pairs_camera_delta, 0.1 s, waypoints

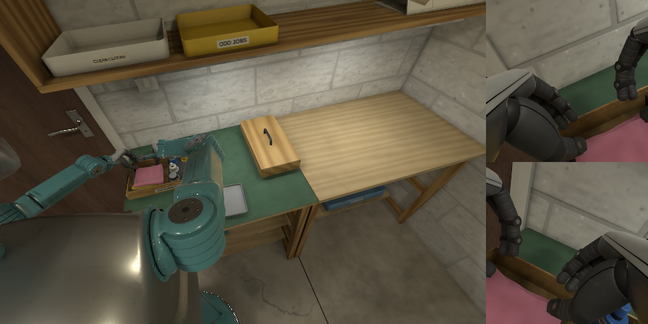R -407 -10 1028, -37 62 69, -28 -78 55, 21, tips 15 29 125, 21 65 125, 4 65 125. L -496 8 1012, 41 42 81, 28 79 -55, 22, tips 15 -29 124, 21 -66 125, 4 -66 125. Base. Camera 1609, -6 -66 -75

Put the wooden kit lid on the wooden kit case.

R: position x=-1 y=-13 z=-17 rotation rx=-0.7 ry=+0.1 rz=-0.1 grip=+1 thumb thumb_x=+0 thumb_y=-1 thumb_z=-1 index index_x=+0 index_y=+0 index_z=-1 middle middle_x=+0 middle_y=+0 middle_z=+0 | L: position x=-1 y=-13 z=-17 rotation rx=-0.6 ry=+0.2 rz=-0.2 grip=-1 thumb thumb_x=+0 thumb_y=+0 thumb_z=+0 index index_x=+0 index_y=+0 index_z=+0 middle middle_x=+0 middle_y=+1 middle_z=+0 | base forward=+0 left=+0 turn_left=+0.0
